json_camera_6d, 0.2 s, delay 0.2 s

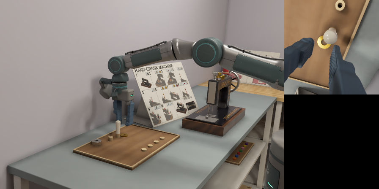R -94 120 1476, 0 98 19, -87 -10 49, 34. Base. Camera 521, 5 -97 -23
{"arm": {"position": [-0.094, 0.120, 1.476], "rotation": [-0.497, 0.168, -0.851, -0.867, -0.097, 0.488], "gripper": 0.034}, "base": [0.000, 0.000, 0.000]}

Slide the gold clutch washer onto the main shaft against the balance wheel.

{"arm": {"position": [-0.095, 0.145, 1.482], "rotation": [-0.497, 0.173, -0.850, -0.868, -0.101, 0.487], "gripper": 0.034}, "base": [0.000, 0.000, 0.000]}
